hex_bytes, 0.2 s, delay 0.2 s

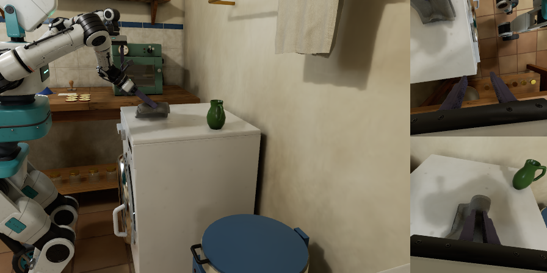R -228 294 1355, 72 65 27, 35 0 -94, 16. L -459 159 1574, 0 100 0, -94 0 -33, 60. Camera 1220, 1 31 95, 100 -3 0

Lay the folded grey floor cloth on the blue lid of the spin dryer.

89EA19777789828845EFD80080080080080080087D
